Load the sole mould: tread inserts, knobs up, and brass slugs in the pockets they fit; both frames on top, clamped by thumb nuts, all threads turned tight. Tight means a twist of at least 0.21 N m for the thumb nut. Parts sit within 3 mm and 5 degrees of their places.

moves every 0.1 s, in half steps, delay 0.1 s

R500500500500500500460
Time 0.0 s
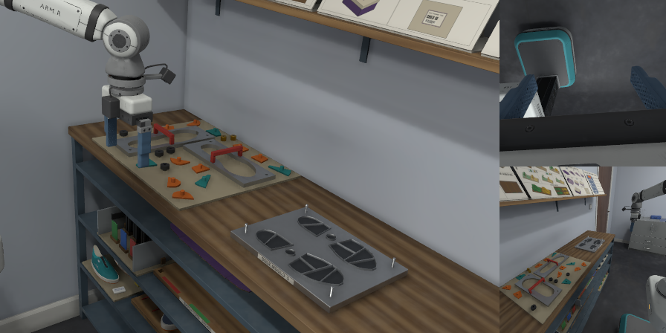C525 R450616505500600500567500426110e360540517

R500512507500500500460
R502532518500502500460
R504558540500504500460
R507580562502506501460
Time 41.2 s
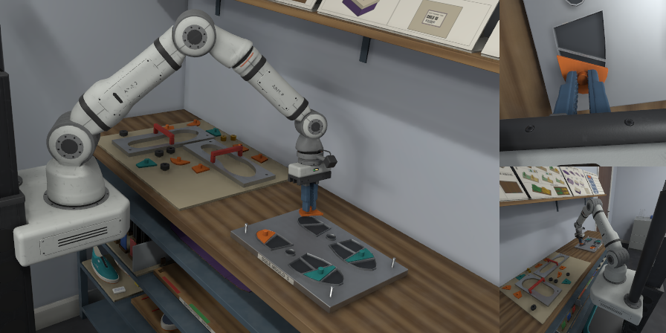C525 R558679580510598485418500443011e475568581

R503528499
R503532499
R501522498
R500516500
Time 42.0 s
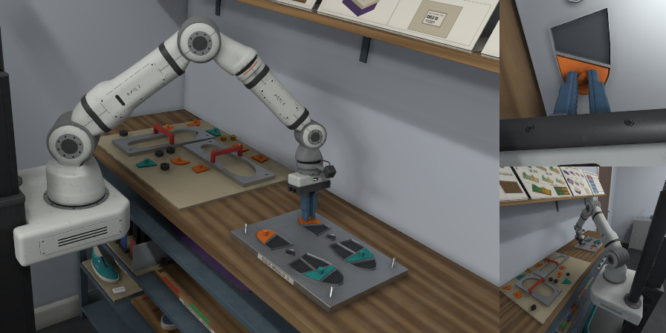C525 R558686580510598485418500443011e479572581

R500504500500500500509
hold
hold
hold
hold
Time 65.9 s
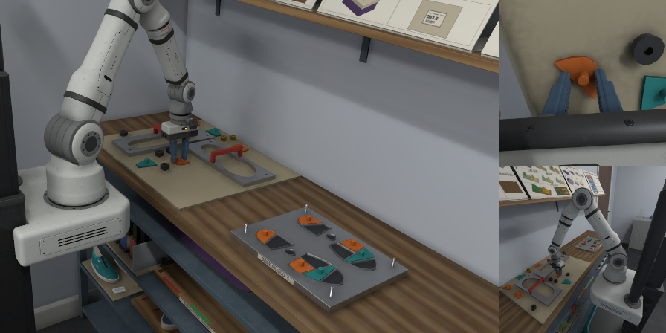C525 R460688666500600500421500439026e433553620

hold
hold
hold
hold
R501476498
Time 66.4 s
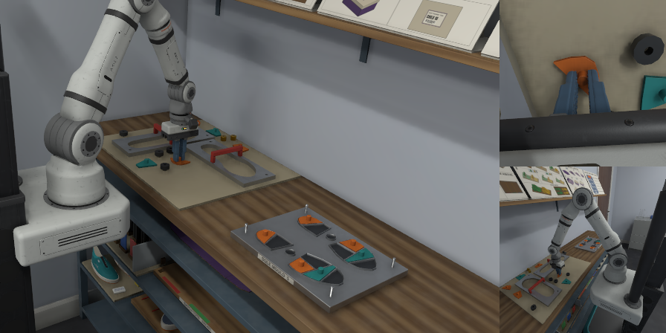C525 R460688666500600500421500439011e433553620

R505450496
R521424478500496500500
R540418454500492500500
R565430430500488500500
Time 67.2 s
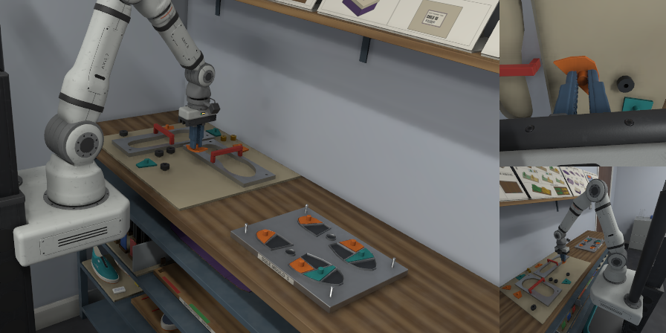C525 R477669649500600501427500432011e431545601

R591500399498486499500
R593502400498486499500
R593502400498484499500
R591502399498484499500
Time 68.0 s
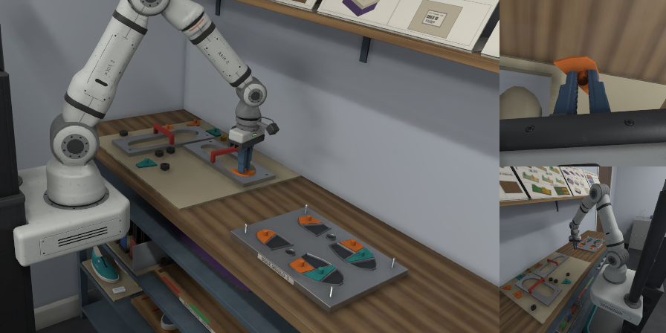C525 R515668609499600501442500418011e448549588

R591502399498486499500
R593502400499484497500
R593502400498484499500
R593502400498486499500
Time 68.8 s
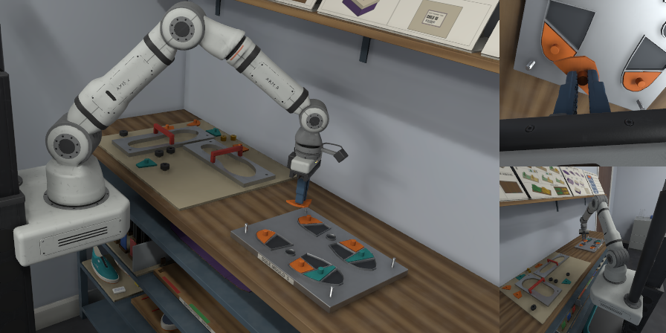C525 R552669569499600501460500408011e471564572

R590502401498486499500
R592508402500486500500
R589512402498486499500
R584520411498488499500
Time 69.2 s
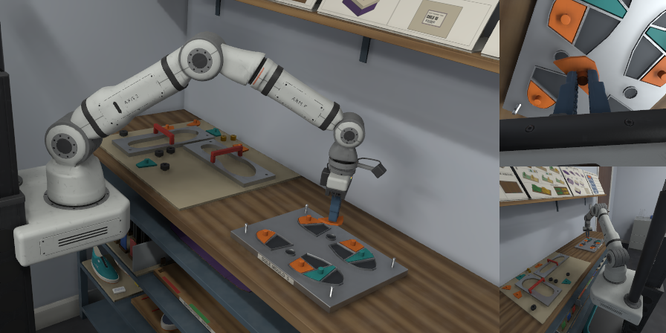C525 R571669549499600500470500405011e484580562

R576530420499490497500
R556540441
R533546462
R515534483500498500500
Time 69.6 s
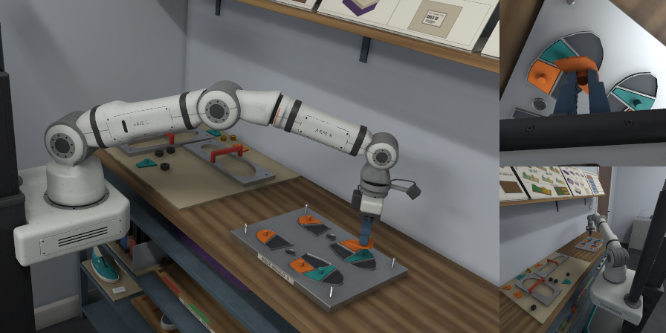C525 R586674533500600500476500403011e496605553

hold
hold
hold
hold
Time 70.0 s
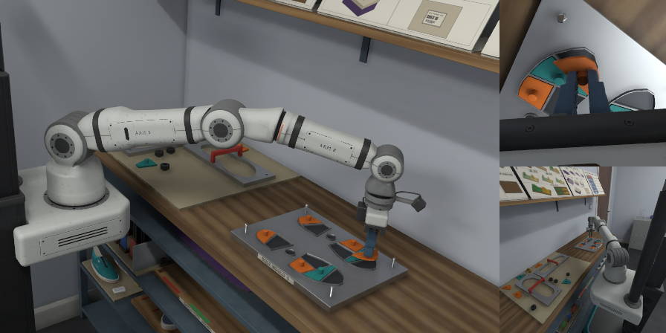C525 R588679531500600500477500403011e498612551

R502514501
R502528501498502499500
R501532503
R499522502
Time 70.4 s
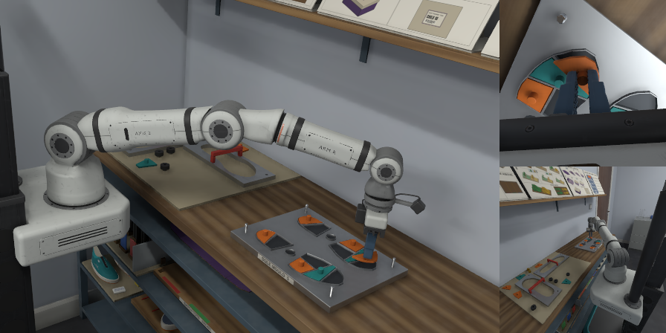C525 R588681531500600500477500403011e498613552

R500516500
R501516498
hold
R500504500
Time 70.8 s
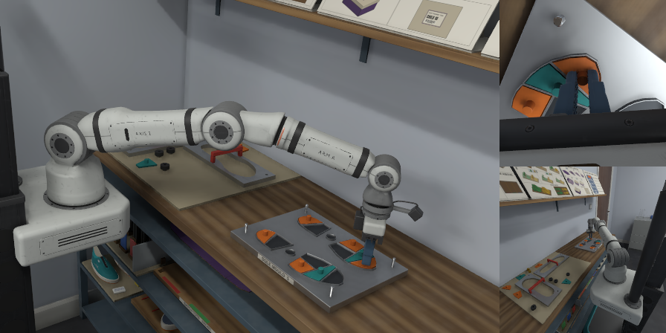C525 R588685532500600500476500403011e498614552

hold
hold
R500504500502500501510
R500504500500500500509
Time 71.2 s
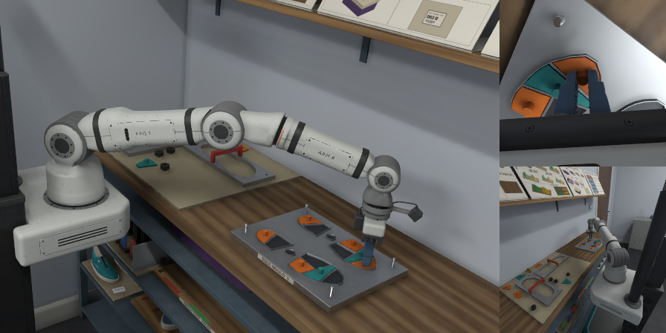C525 R588686532500600499476500403011e498614552

hold
hold
hold
hold
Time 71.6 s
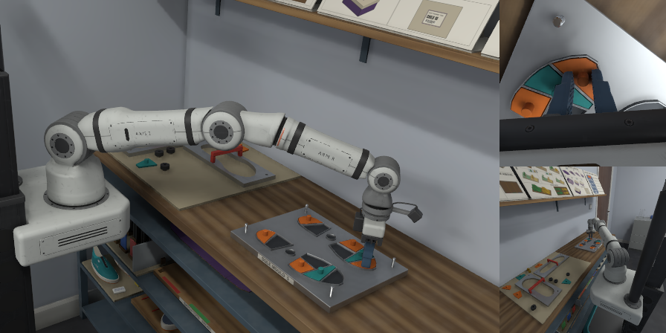C525 R588686532500600499476500403020e498614552

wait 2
R500474500
R497448508500498500508
R486426534500496500500
R470426566502494501500
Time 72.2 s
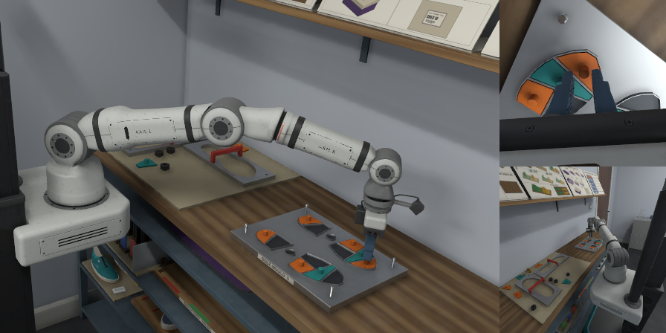C525 R587678534500600500478500403025e497608553

R458440598500490500500
R450462618500488500500
R447482627500486500500
R447490627502486501500
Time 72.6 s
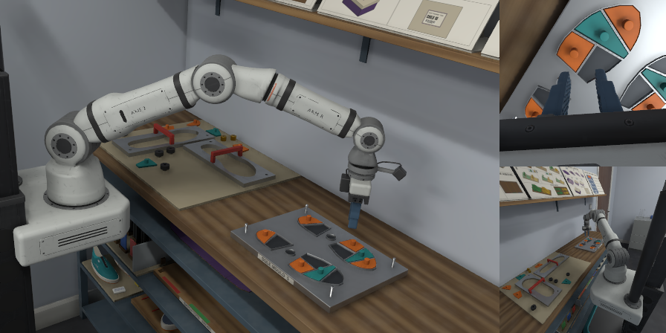C525 R579669553500600500484500401028e490589562

R445496626502486501500
R445498626500486500500
R445500626500486500500
R447498627502486501500
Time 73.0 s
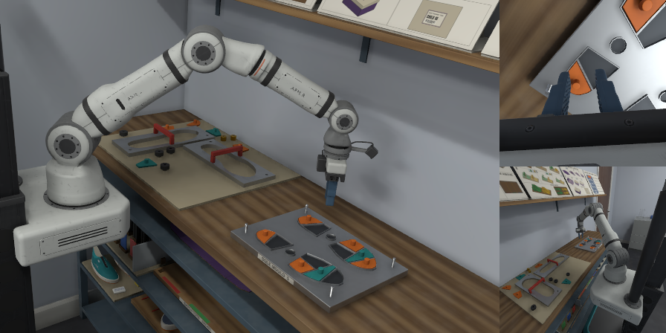C525 R568669578501600499494500400028e482575574

R447500627501486503500
R447500627499486502500
R445500626500486500500
R445498626502486501500
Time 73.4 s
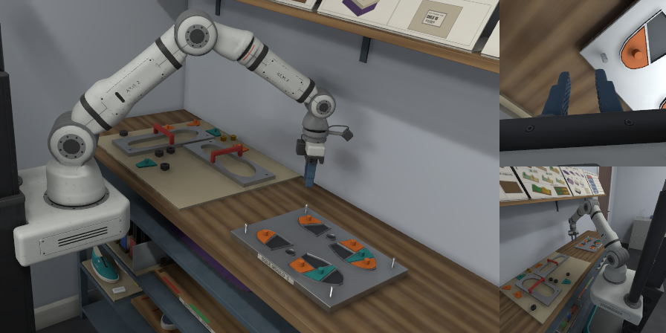C525 R556669604500600499504499400028e475569586

R445498626502486501500
R449500628502486501500
R447500627500486500500
R445500626500486500500
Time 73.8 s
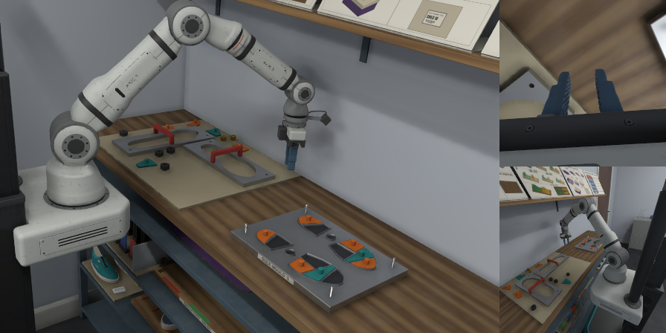C525 R545669629500600500514500401028e469566598

R445500626502486501500
R447500627502484501500
R448500625502486501500
R447500627500486500500
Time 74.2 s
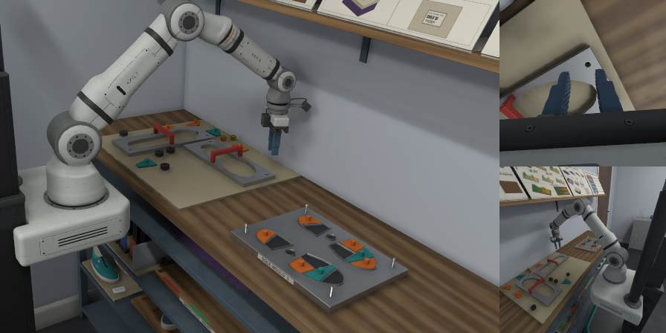C525 R533669655500600499524499403028e464566610

R447500627500486500500
R447500627502486501500
R446506624502486501500
R447514623502486501500
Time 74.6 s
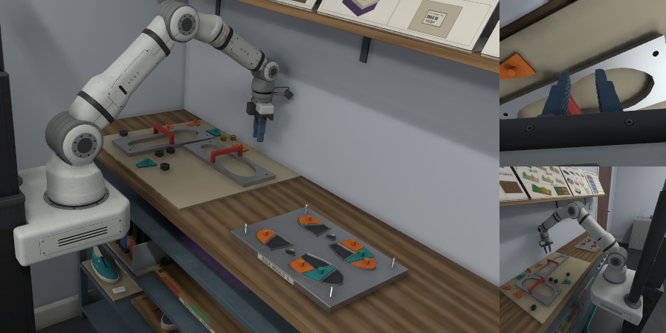C525 R522669680500600499533500406028e460570622

R450530618500486500500
R456546605501488498500
R470554571503490499500
R484550537
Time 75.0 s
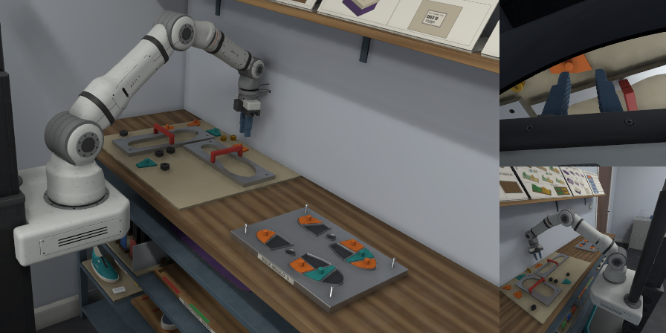C525 R512676703500600499542499409028e457579636

R496532510
R499512502500500500500
hold
hold
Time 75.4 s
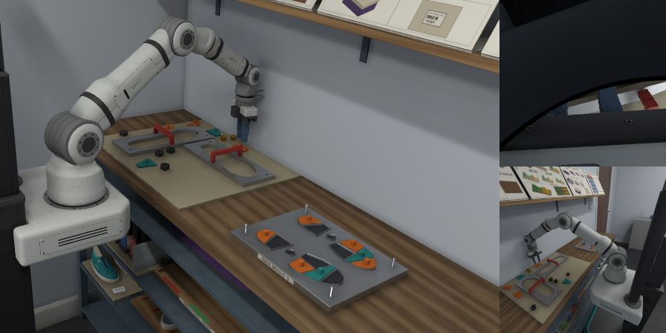C525 R511681705500600500543500410028e458583640

hold
R498516499
R494530499
R494536499
R498528499
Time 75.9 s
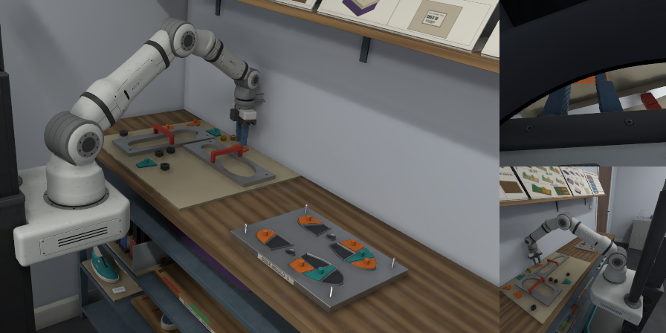C525 R510685705500600500543500410028e458584640

R500516500
R500506500
hold
R498498499500500500472
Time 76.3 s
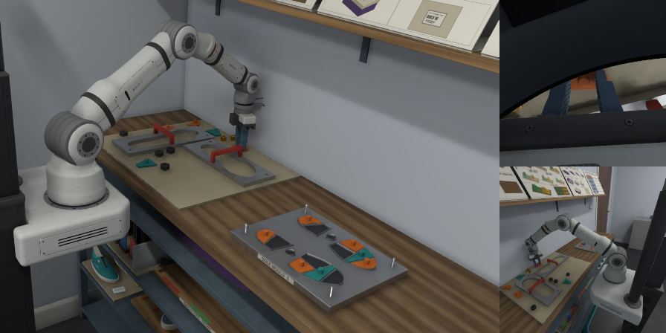C525 R510688705500600500543500410028e459586641

R500500500
hold
hold
hold
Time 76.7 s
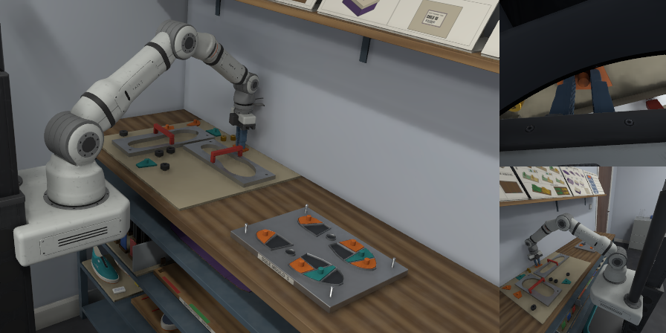C525 R510689705500600500543500410013e459586641

hold
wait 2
R501474498
R503448492
R512422470
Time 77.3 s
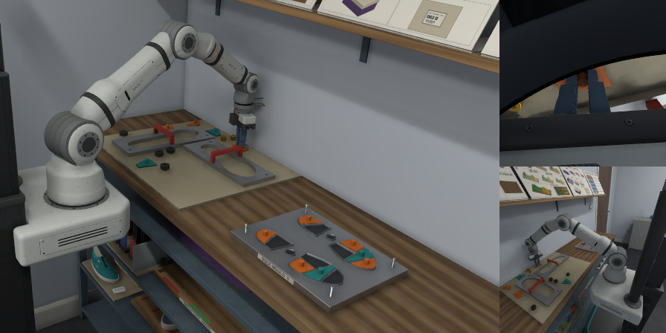C525 R510687705500600500543500410011e459585641

R521418440
R535430409
R542452387500502500500
R548476377
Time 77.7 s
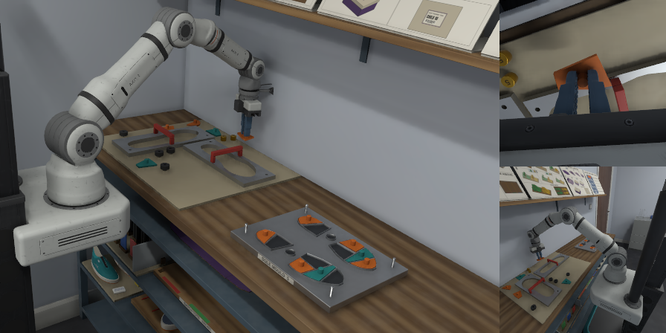C525 R514672694500600500543500410011e457575632

R548488374
R548496374
R548498374
R550498374500502500500
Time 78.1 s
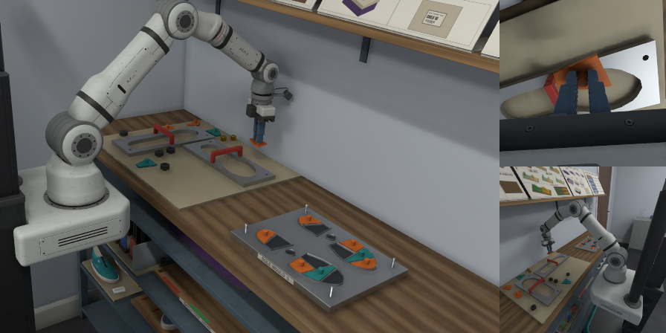C525 R524669670500600500542500409011e460567618

R549500372
R549500372
R548500374
R549500375
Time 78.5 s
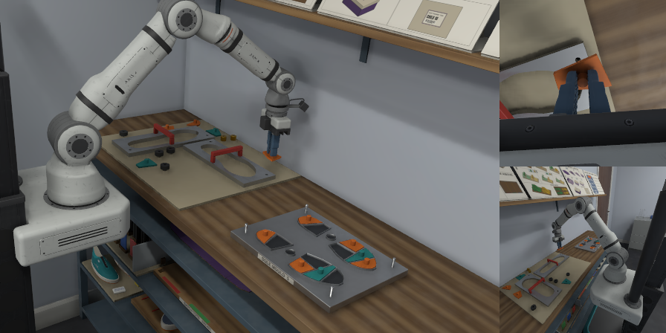C525 R536669641500600501541501409011e465563603

R549498372498502499500
R549498372
R549500372
R549500375
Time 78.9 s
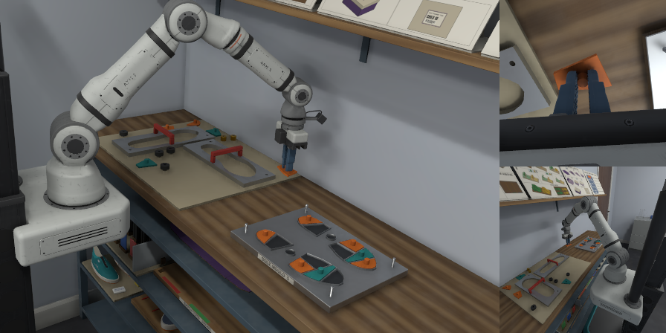C525 R545669619500600501541500409011e468564594

R548500374
R548498374500502500500
R549500372
R550502374
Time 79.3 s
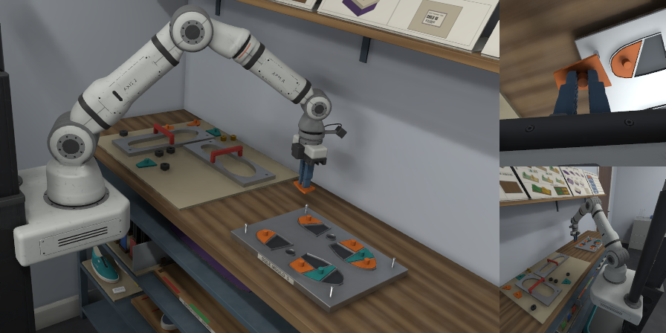C525 R556669593500600501540501408011e474567583

R549502372
R548504374498502499500
R548510374
R546522380
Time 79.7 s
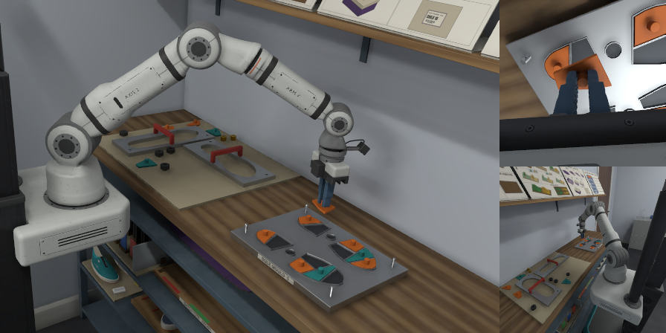C525 R566669568500600501540501408011e481574571

R542534392
R530542425
R517542457
R507528485
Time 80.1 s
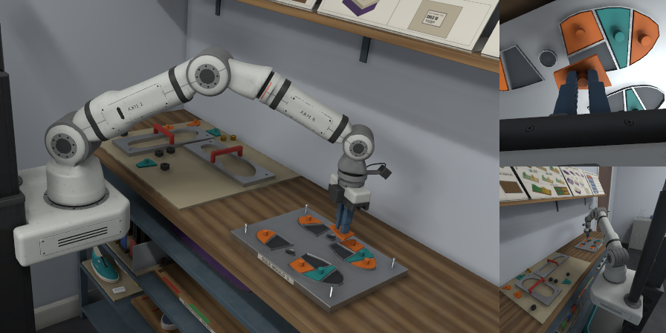C525 R575675546499600501539501408011e488586560

hold
hold
hold
R500500500
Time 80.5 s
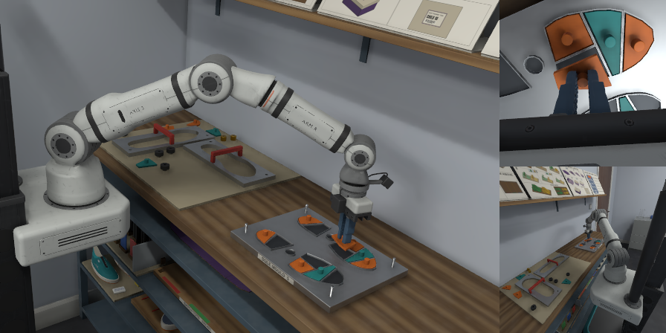C525 R576679544500600500539500408011e489588559

R500508500
R498520499
R498528499
R500526500
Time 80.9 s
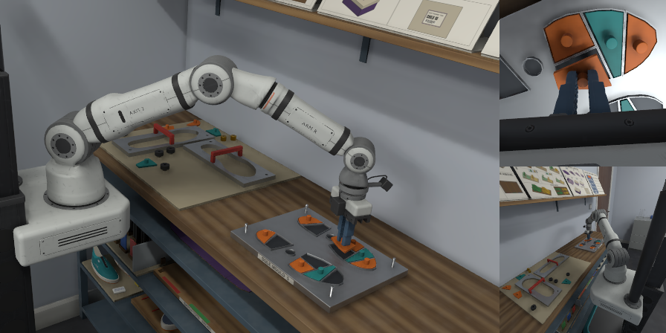C525 R576682544500600500539500408011e490589559

R500520500
R500516500
R500512500
hold
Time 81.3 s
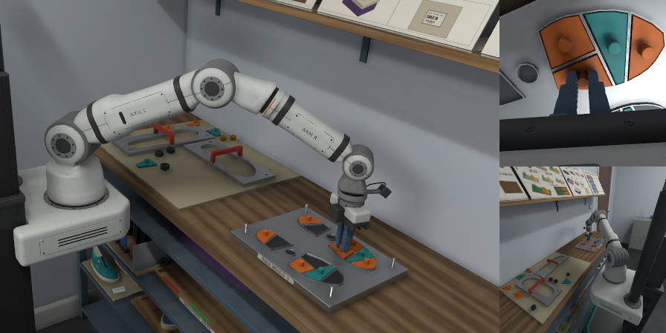C525 R576686544500600500539500408011e491591559

hold
R500502500500500500510
R500502500500500500509
hold
hold
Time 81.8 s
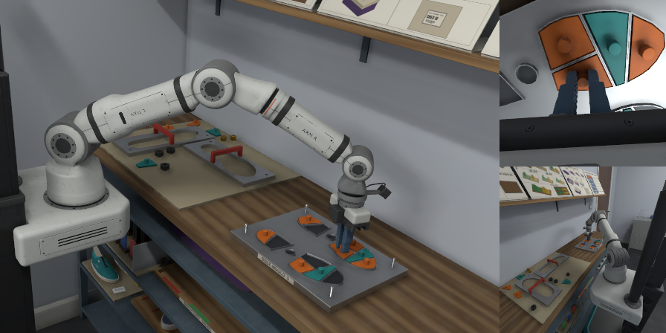C525 R576686544500600500539500408016e491591559

hold
hold
R499476502
R494452506500500500508
R475430522
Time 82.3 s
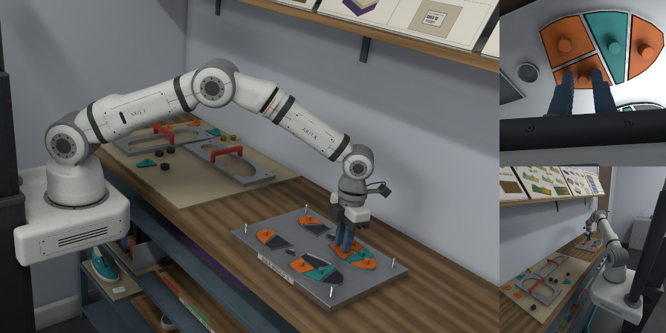C525 R576683545500600500539500408020e491591559

R450426539
R426438562
R409458575
R401480584
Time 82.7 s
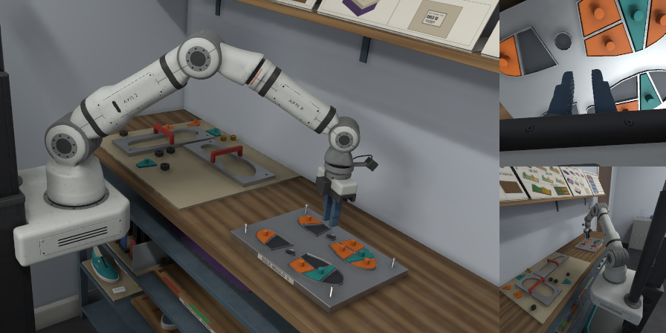C525 R564671554500600500539500408020e482576563

R399490586
R399496586
R399498586
R398498585
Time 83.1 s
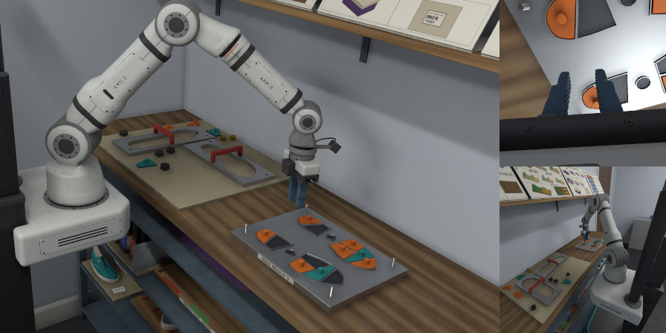C525 R541669572501600500539499408028e464558573

R398498585
R398500585
R399500586
R399500586
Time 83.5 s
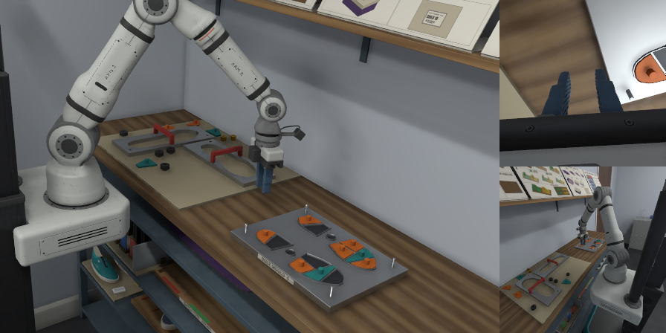C525 R523669587501600500539499408028e453551579

R399498586
R399500586502502501500
R399500586
R399500586
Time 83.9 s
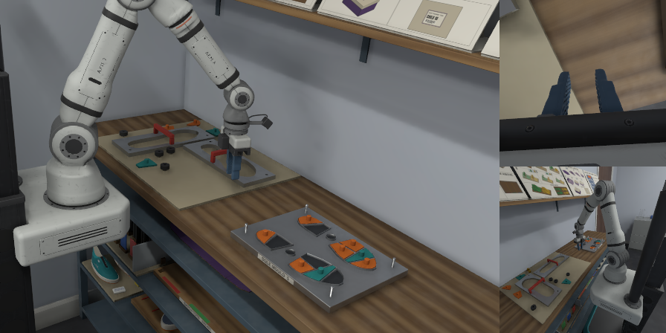C525 R502669604501600500538500408028e440545584

R399498586
R399498586
R399500586
R401500587
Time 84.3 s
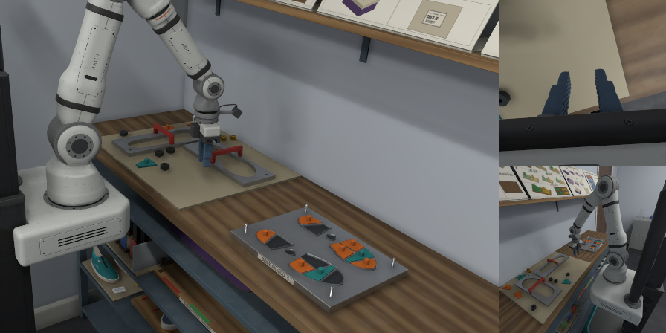C525 R481668621501600500538500408028e428542588

R401500587
R401500587
R399502586501500503500
R401506587
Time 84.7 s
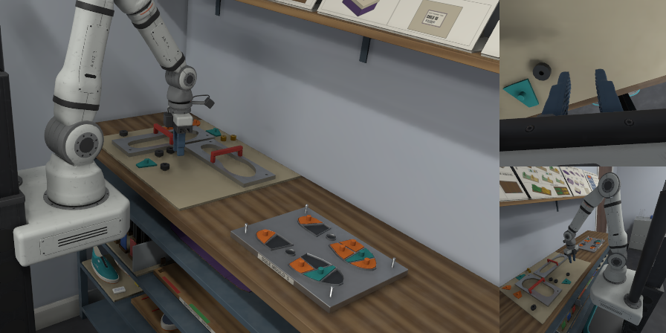C525 R461669638501600500538500408028e420540591

R401514587
R409532582
R421546571
R446554549
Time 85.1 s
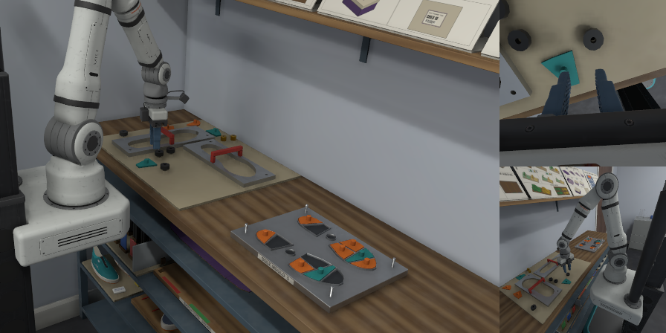C525 R441673653500600500538499408028e416541599

R471550527502500501500
R491532511
hold
hold
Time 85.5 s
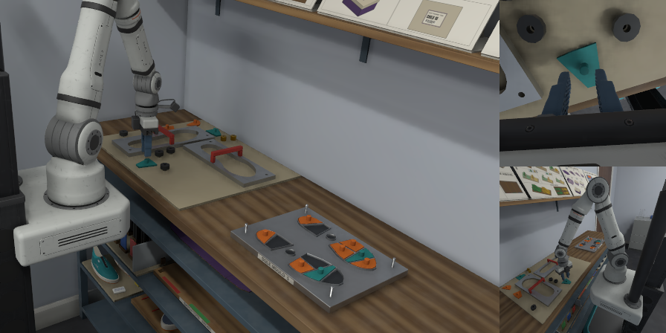C525 R435681658500600500538500408028e417545610

hold
hold
hold
R501500503
hold
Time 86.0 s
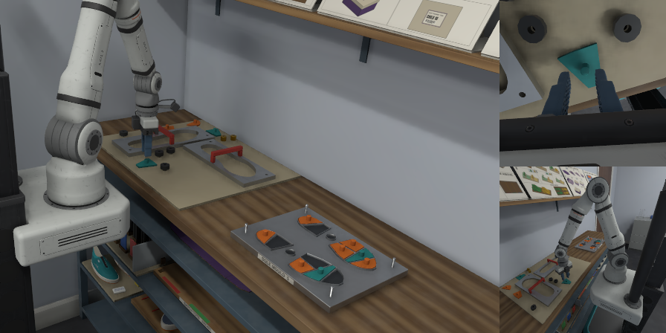C525 R435681658500600500538500408028e417545610

hold
hold
R500516496
R501530491
R500536493
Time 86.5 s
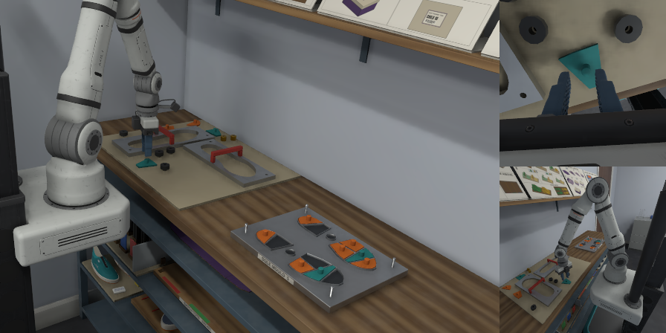C525 R436682658500600500538500408028e418545611

R499530497
R498518499
hold
hold
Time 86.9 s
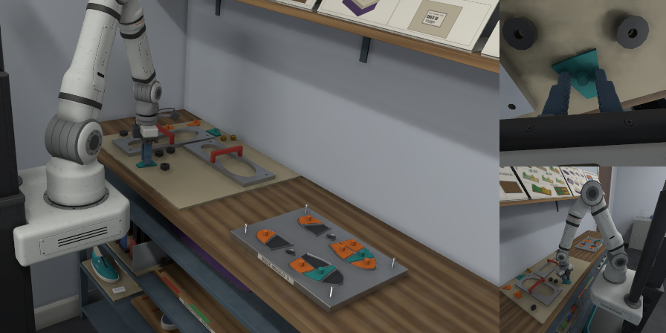C525 R436688657500600500538500408028e420548616

R501500498500500500472
hold
R500500500
hold
